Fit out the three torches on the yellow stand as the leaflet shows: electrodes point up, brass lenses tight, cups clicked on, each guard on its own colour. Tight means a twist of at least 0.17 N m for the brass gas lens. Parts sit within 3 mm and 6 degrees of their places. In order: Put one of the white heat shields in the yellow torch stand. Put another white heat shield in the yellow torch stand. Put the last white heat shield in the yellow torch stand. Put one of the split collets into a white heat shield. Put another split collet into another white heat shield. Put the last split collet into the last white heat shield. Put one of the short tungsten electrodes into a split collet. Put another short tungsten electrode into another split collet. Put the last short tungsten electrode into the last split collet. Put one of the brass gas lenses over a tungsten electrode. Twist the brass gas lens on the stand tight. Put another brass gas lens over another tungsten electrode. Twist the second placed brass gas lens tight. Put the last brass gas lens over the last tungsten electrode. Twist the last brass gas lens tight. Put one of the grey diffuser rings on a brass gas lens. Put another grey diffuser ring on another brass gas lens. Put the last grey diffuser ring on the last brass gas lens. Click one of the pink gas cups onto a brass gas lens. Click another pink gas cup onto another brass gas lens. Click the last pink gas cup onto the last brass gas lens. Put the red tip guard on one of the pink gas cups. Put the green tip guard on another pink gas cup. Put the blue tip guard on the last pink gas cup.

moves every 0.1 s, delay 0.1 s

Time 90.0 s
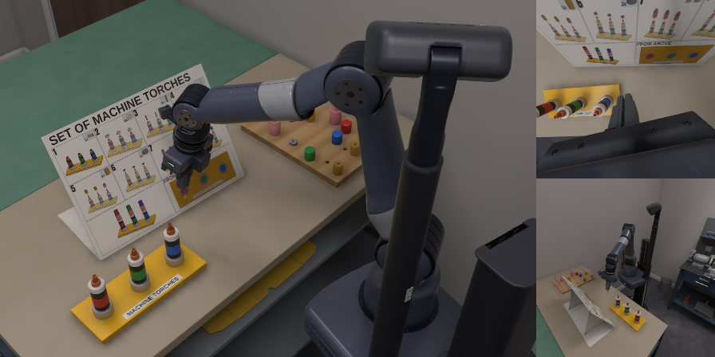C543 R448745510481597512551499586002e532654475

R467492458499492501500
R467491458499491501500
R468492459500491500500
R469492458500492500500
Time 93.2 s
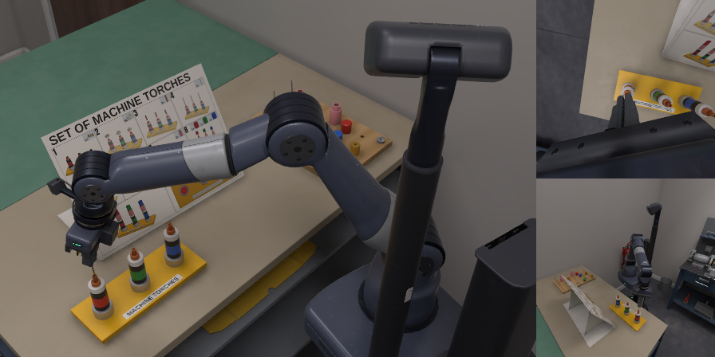C543 R412745460478597506527500596002e508667460

R501505500
R501504500
R501504500
R501505501
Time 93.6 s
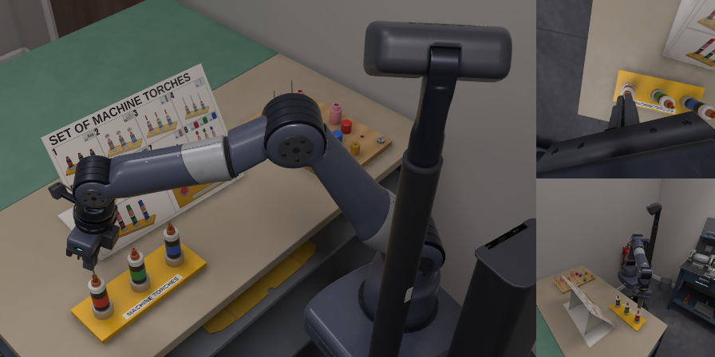C543 R412747460478597506527500596002e507667460

R501505501
R501505500
R502505500
R502505500
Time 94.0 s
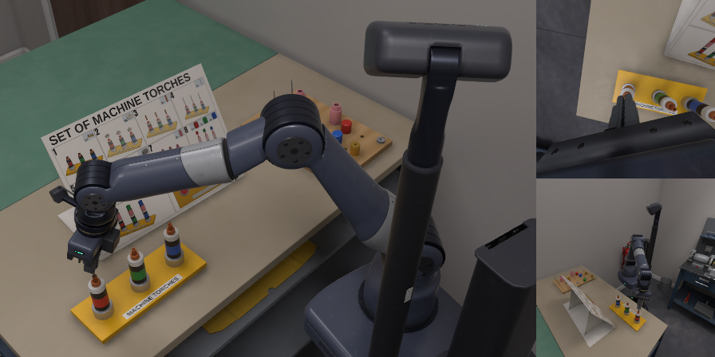C543 R412750460478597506527500596002e507668460

R501504500
R501504500
R501503501
hold
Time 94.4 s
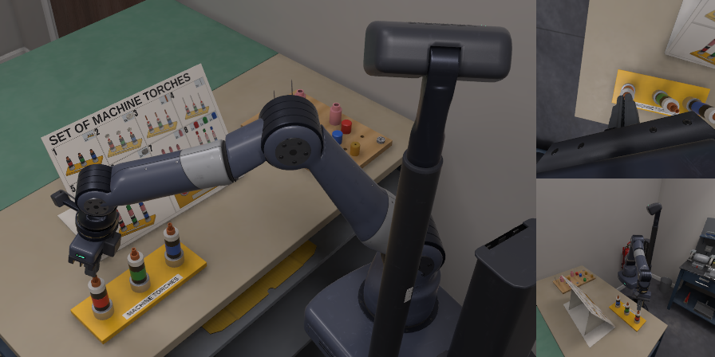C543 R412752460478597506527500596002e506668460

hold
R501500500500500500513
hold
hold
hold
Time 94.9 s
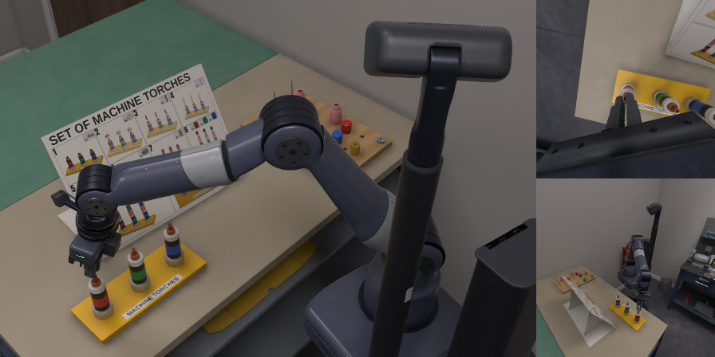C543 R412752460478597506527500596015e506668460

hold
hold
R501494501
R501486501
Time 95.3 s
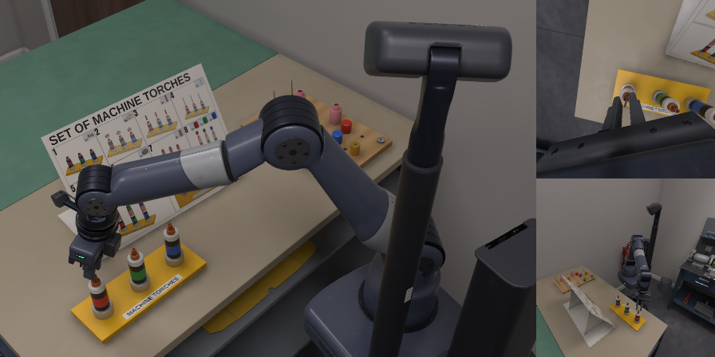C543 R412752460478597506527500596015e506668460

R503474504500500500503
R507463509
R514460519500501501500
R522466531500504500500
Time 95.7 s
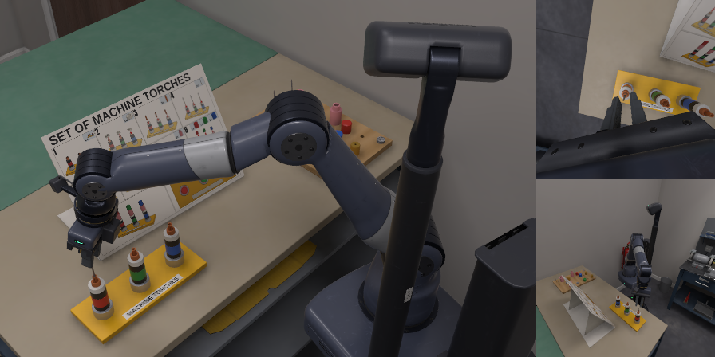C543 R414739462478597506527500596018e512663462

R527476539500506500500
R529484543500508500500
R531490545500509500500
R530494546500509500500
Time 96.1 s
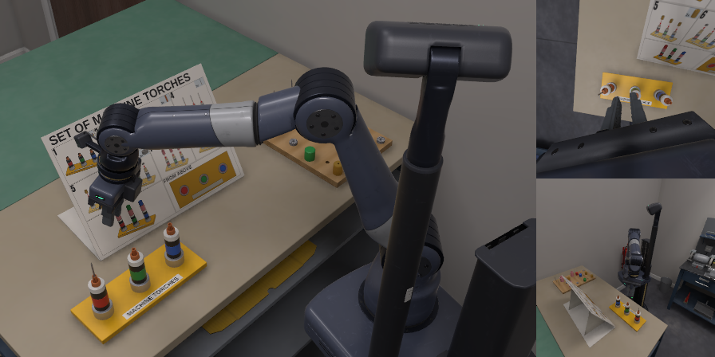C543 R426730480478597508536501593018e524657468

R530497547501508500500
R530500548501508500500
R529502546500509500500
R529503547500509500500
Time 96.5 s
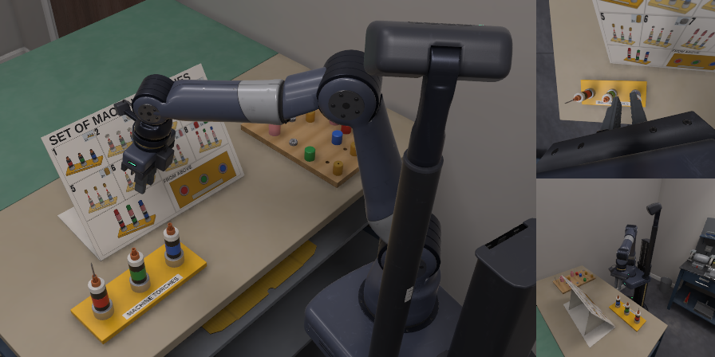C543 R439729500479597511548501588018e532653472

R529504548501509499500
R528505548501509500500
R528506547501508500500
R528507548501508500500
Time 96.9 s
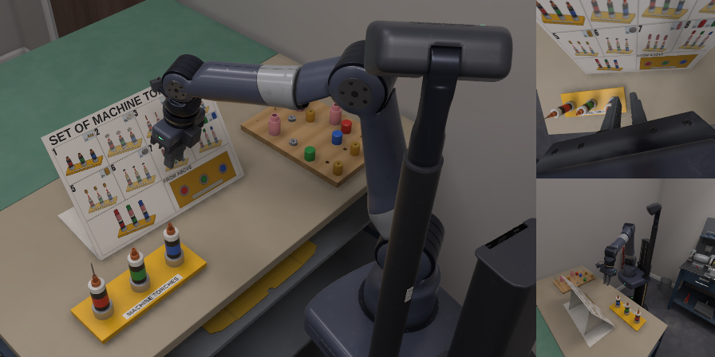C543 R451731521480597514559501581018e537652477

R527508547500509500500
R526509547500509500500
R525510547501508500500
R525510548501509500500
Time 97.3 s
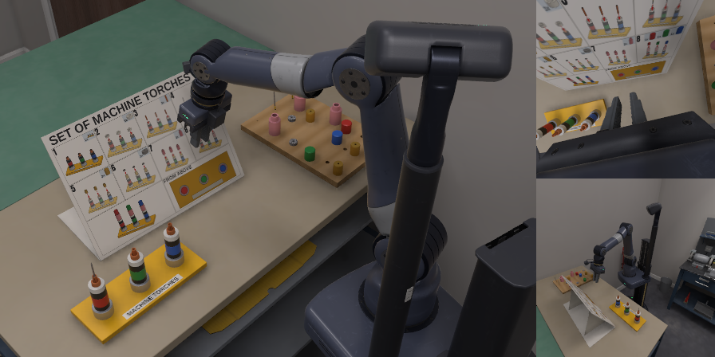C543 R463735542482597516569501572018e538653484

R525510549501509500500
R525510548501508500500
R525511548500508500500
R524512549500509500500
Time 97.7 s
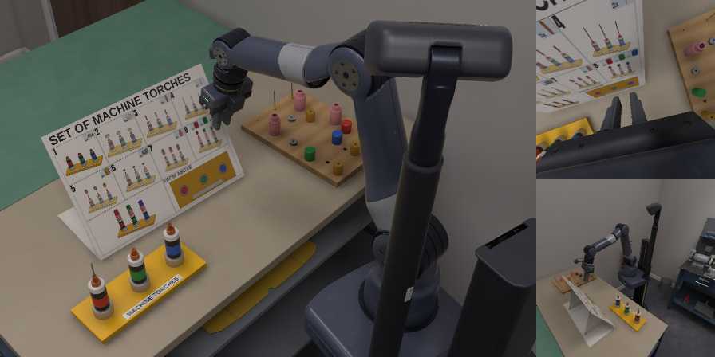C543 R474740563484597519578500563018e537657494

R523513549501509500500
R523513548501509500500
R522512547501508500500
R522513548501508500500
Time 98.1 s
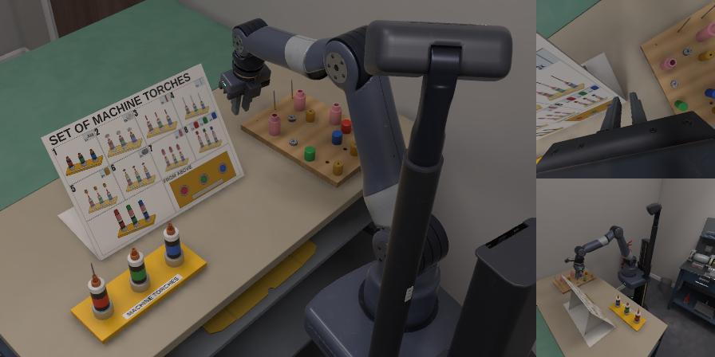C543 R484746584487597520585501552018e536663506

R521514549501509500500
R521514548501509500500
R521515549501508500500
R521516549501508500500
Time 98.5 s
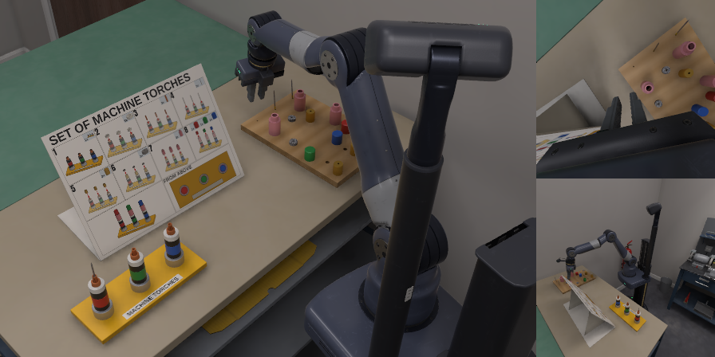C543 R493752605490597522591500541018e536674521

R519516547500507500500
R518517547
R515515539501501500500
R512513528
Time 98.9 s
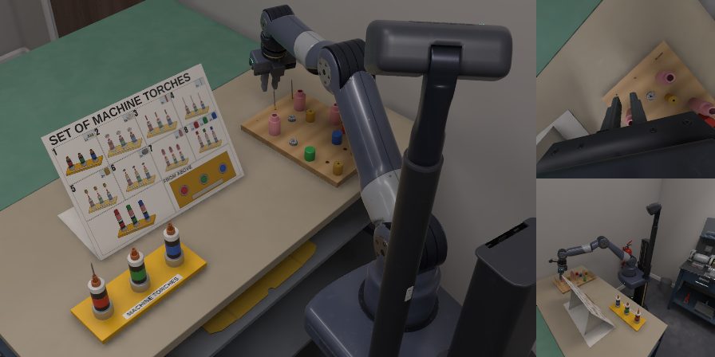C543 R502760626492597522594500533018e537690536

R506508515
hold
R500500500
hold
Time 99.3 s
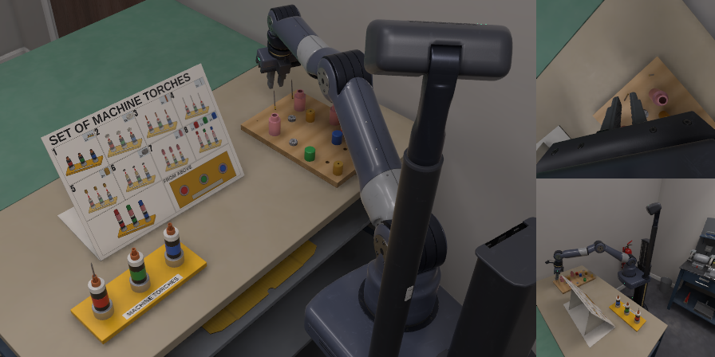C543 R504763632492597523594500533018e537694539

hold
hold
R501500499
R501506498
R500514498
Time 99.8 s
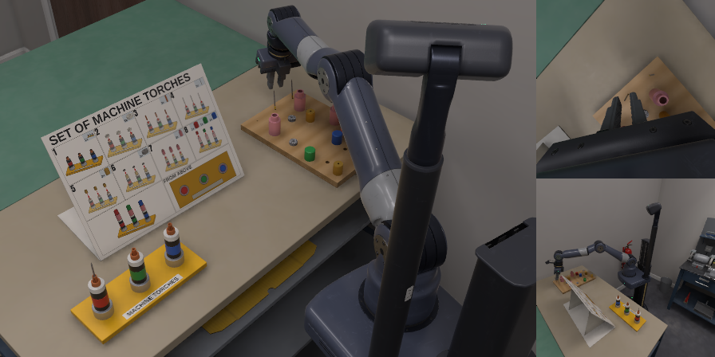C543 R504765631492597523594500533018e537694538

R500518499
R500518499
R501513499
R501509499
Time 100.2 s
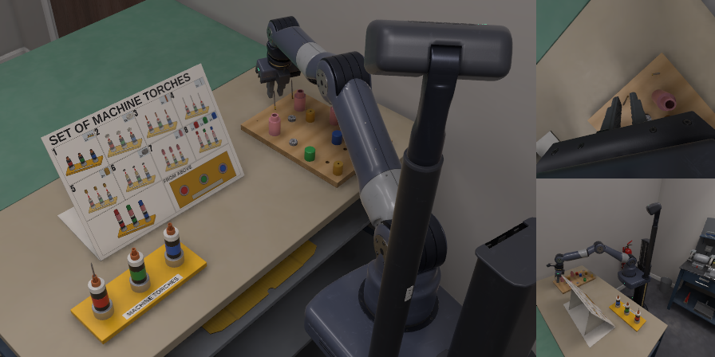C543 R504772631492597523594500533018e536696539

hold
hold
hold
R500499499500500500482
hold
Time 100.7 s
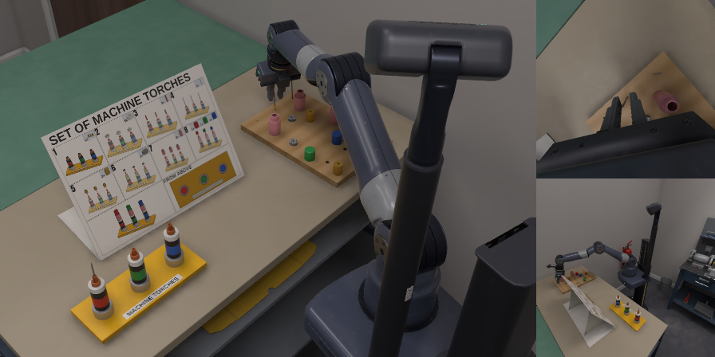C543 R504773631492597523594500533017e536697540

hold
hold
R501496499
R501489499
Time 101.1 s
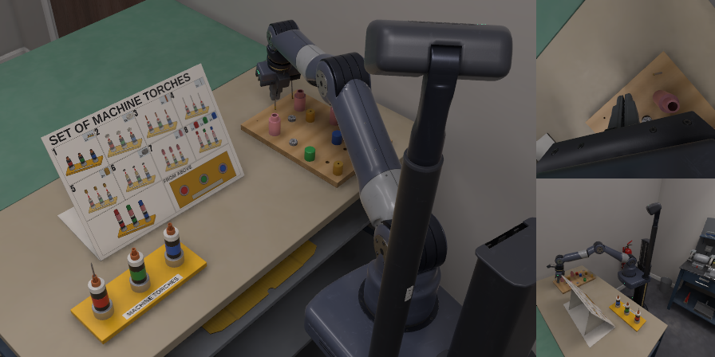C543 R504773631492597523594500533002e536696540

R500482496
R498478490
R494476478500499500500
R489477464500496500500
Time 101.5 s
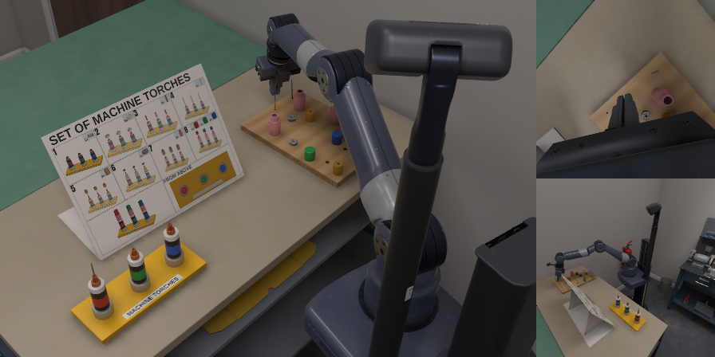C543 R503766628492597523594500534002e537689535

R486479453500494500500
R484482449500492500500
R483485449500492500500
R483487449500492500500
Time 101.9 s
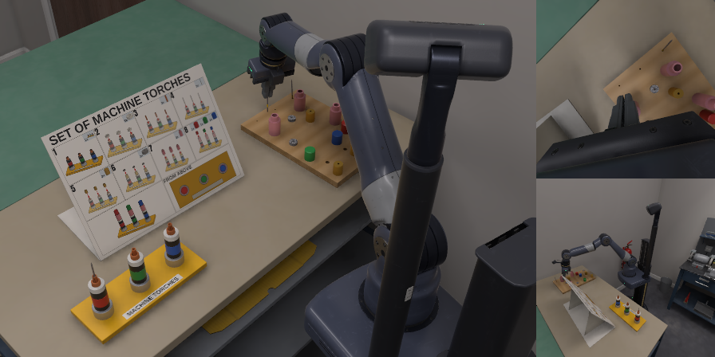C543 R496757609489597523590500543002e536672520

R483487449500491500500
R483488449500491501500
R482489450500492501500
R481489450500492500500
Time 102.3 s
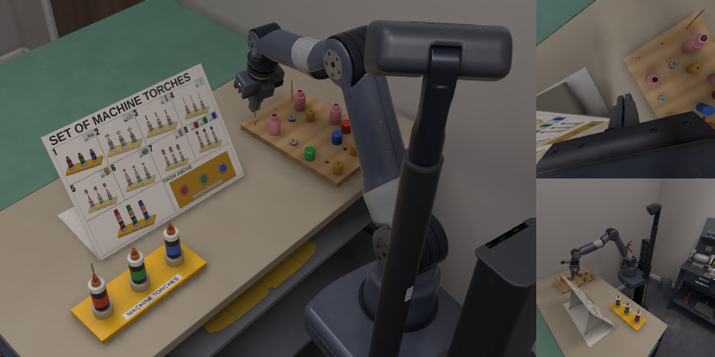C543 R487752585485596523584500555002e537662505

R480489449499492500500
R480490449499492501500
R480491450500491501500
R479491450500491500500
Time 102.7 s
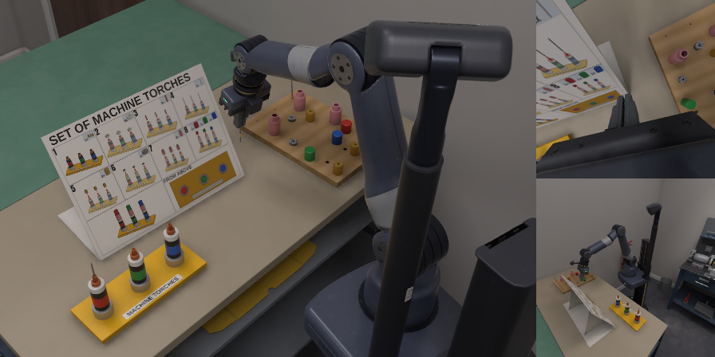C543 R478748565483596521577500564002e539656492

R479491451500492500500
R478491451500492501500
R477491451500491501500
R477492451499491500500
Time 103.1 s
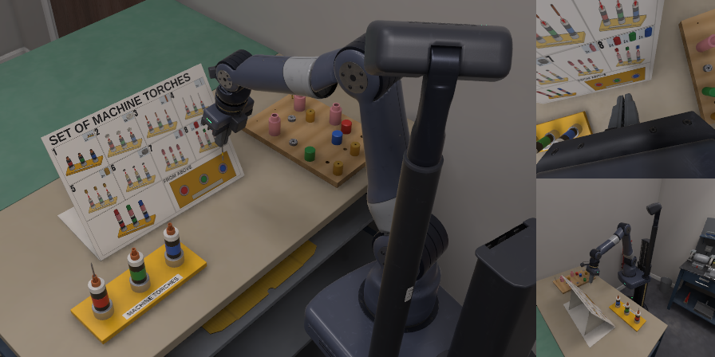C543 R468744544480596520568500573002e540652482

R476493451499491500500
R476493453500491501500
R475492452500491501500
R475493452500492501500
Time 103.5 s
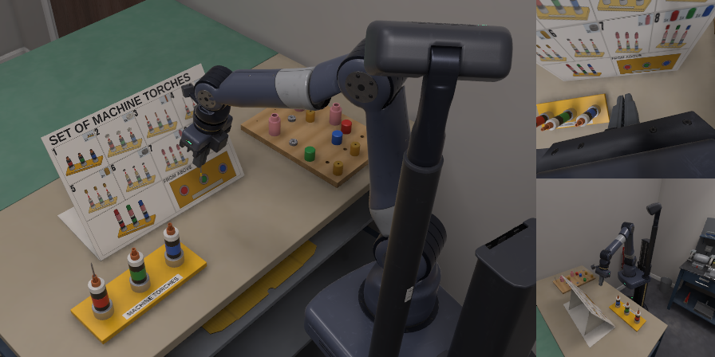C543 R457741523477596517558499582002e539651475

R475494454499492501500
R474494454499491501500
R473494453500491500500
R473495454500492501500
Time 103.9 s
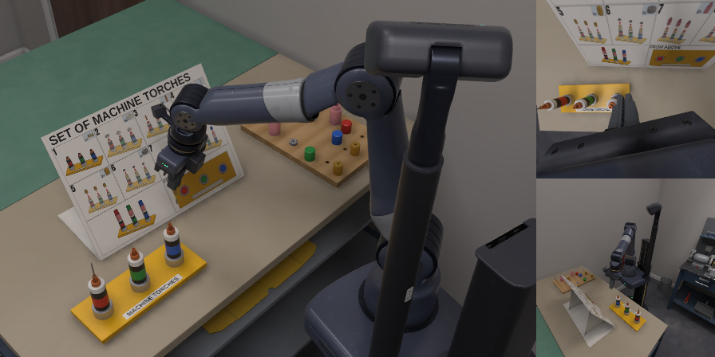C543 R445739502475596514547500588002e535652471

R473495454499493501500
R473496455499495501500
R477498463500497500500
R484501474
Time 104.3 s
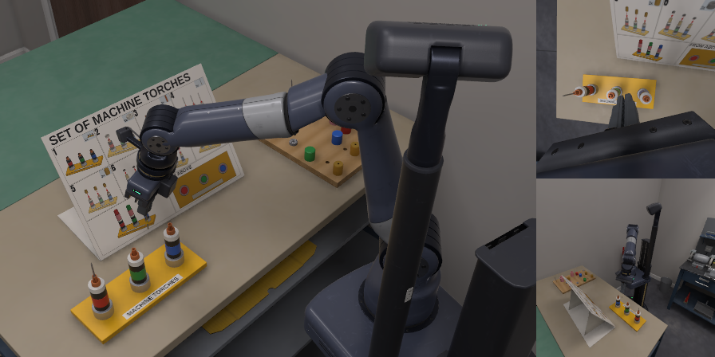C543 R432737482473596512539500592002e528655466

R491502485
R497502494
hold
hold
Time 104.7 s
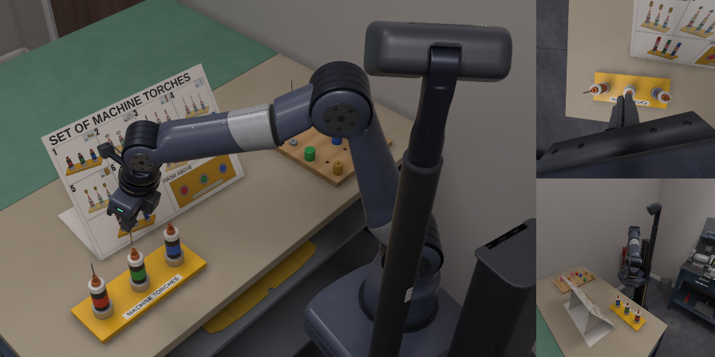C543 R428738476473596512538500592002e525656465

hold
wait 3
R502500501
R502502501499500499500
R501503501
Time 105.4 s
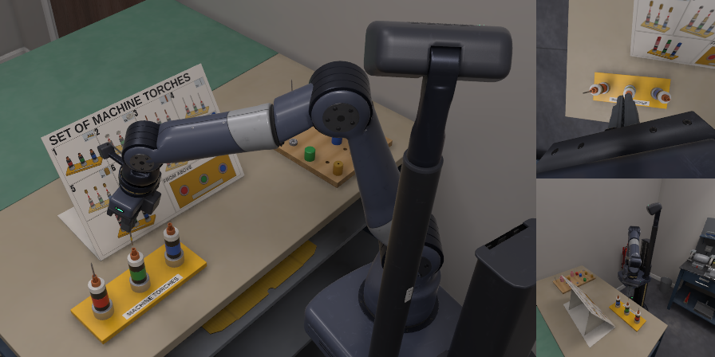C543 R429738477474596511538500592002e525656465

R501504501
R501504500
R501504500
R501504500
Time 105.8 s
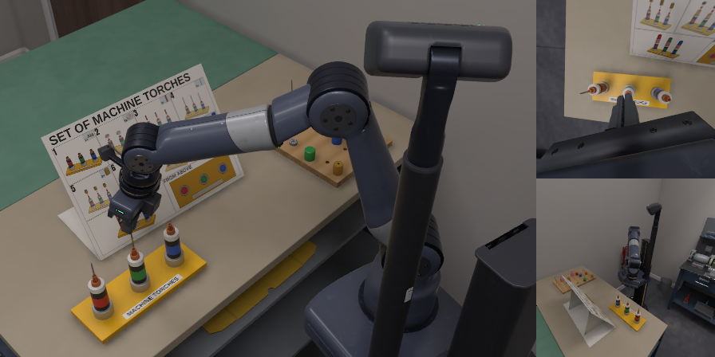C543 R429741477474596511538500592002e524656466

R501503500
R501503500
R502504500
R502505500
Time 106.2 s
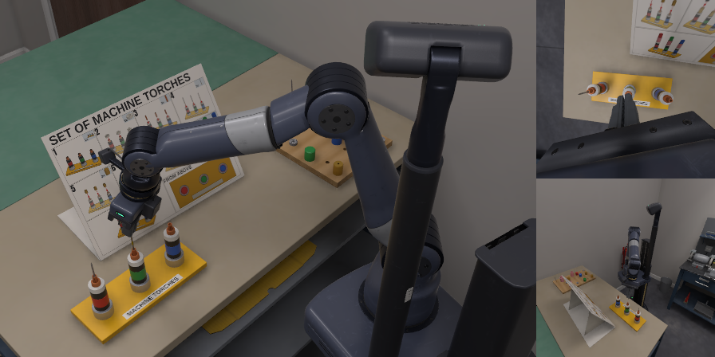C543 R428742477474596511538500592002e524657466

R501505501
R501505501
R501505500
R501505500
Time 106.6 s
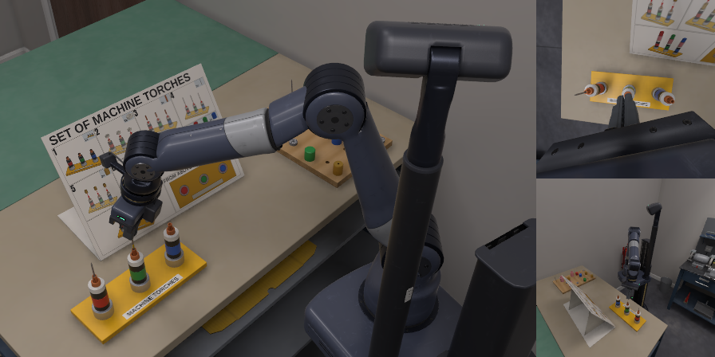C543 R429745477474596511538500592002e523657466

R501505500
R501505500
R501505500
R502505500
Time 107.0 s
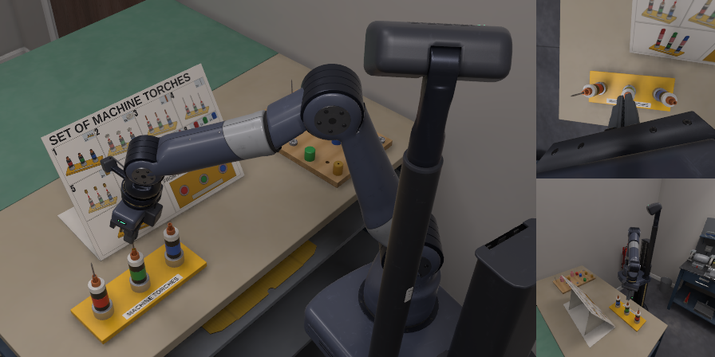C543 R428747477474596511538500592002e522658466

R502505501
R501505501
R501505500
R501504500
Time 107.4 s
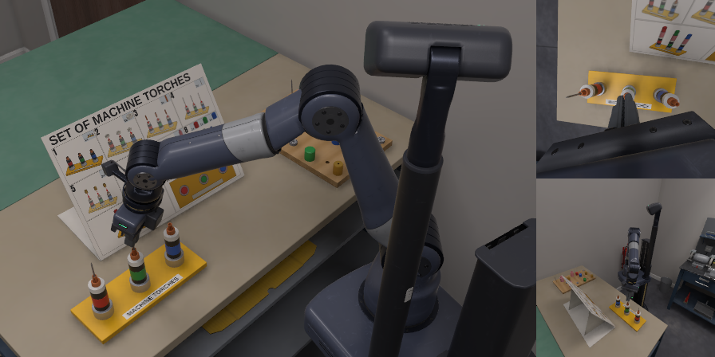C543 R428750477474596511538500592002e521658466

R502503500
R502503500
hold
hold
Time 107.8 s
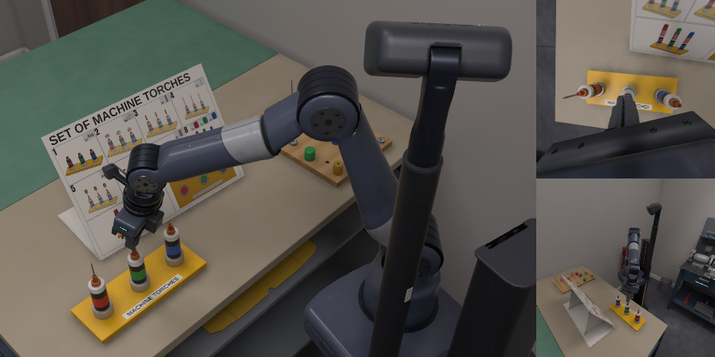C543 R429751477474596511538500592002e521658466

R501500500500500499513
hold
hold
hold
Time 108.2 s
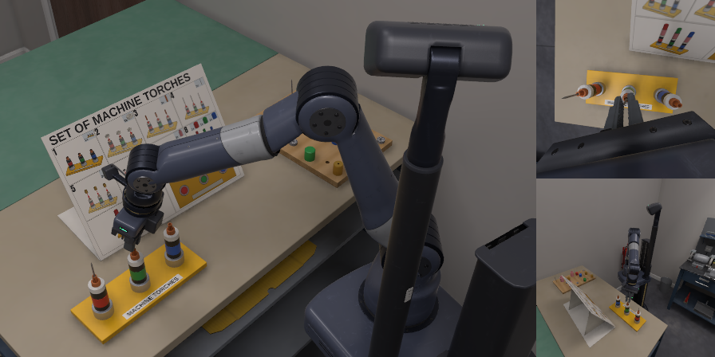C543 R429752477475596511538500592015e520658466

hold
hold
R501495501
R501486501500500500503
R503475503
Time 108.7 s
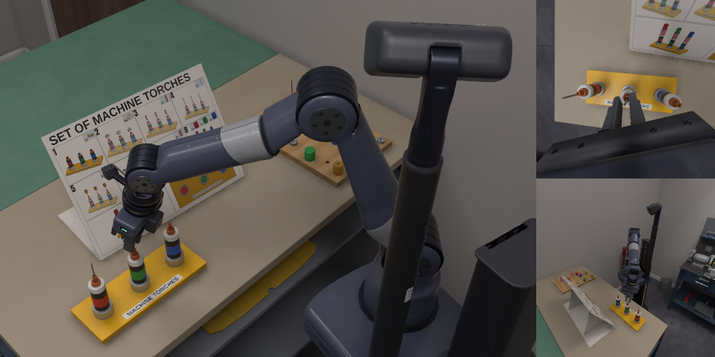C543 R429750477475596511538500592015e521658466

R505464508
R510461519500501501500
R516466531500503501500
R521474540500506501500
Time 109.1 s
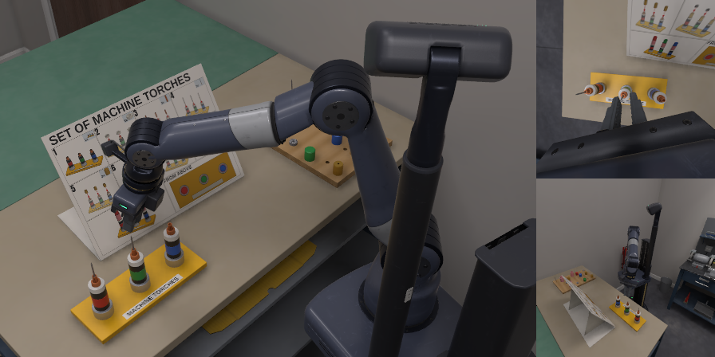C543 R433734485474596511540500592018e530654468

R523483545500508501500
R524490547501508500500
R525494547501508500500
R525497547501508501500
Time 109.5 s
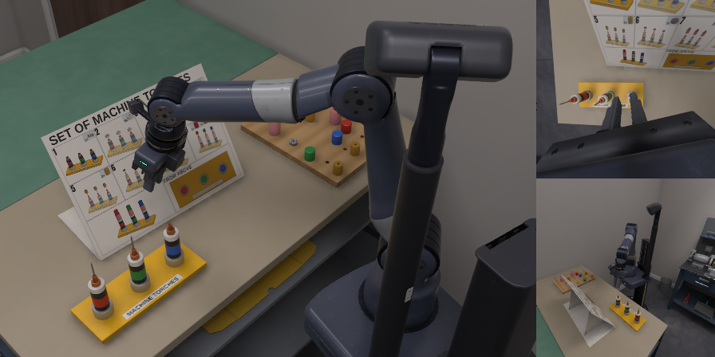C543 R442729502475596514549500587018e537652472

R525499548501509501500
R525502548501509501500
R525503548501508501500
R525504548501508501500
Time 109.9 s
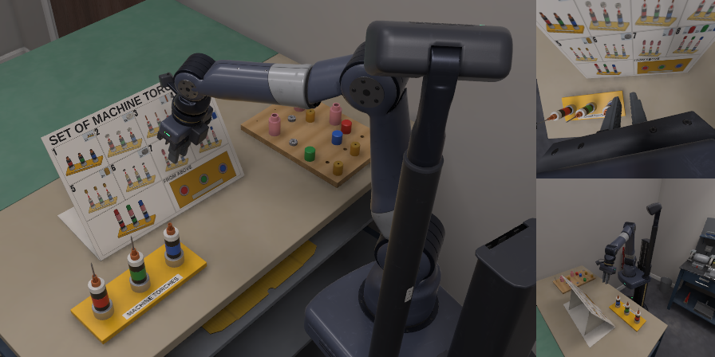C543 R453729523475595518560501580018e541651476

R525506548501509500500
R525507548502509500500
R525507547502508501500
R525508547501508501500
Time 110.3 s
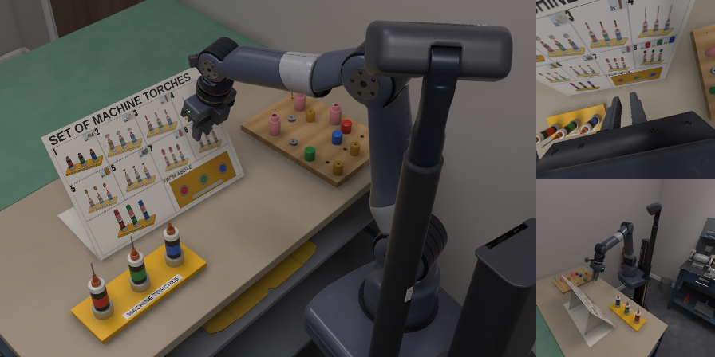C543 R463732544477595522570500572018e542652481

R525509547501509501500
R524509547501509500500
R524509547502508500500
R525511547502508501500
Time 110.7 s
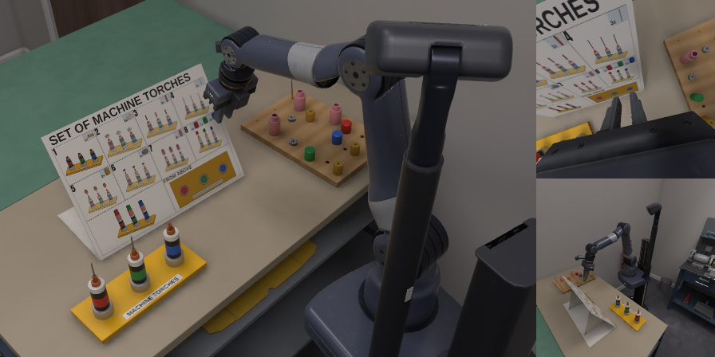C543 R474736565479594526578501562018e541654490

R525511546501508501500
R524511546501508500500
R524512546502508500500
R524512546502509501500
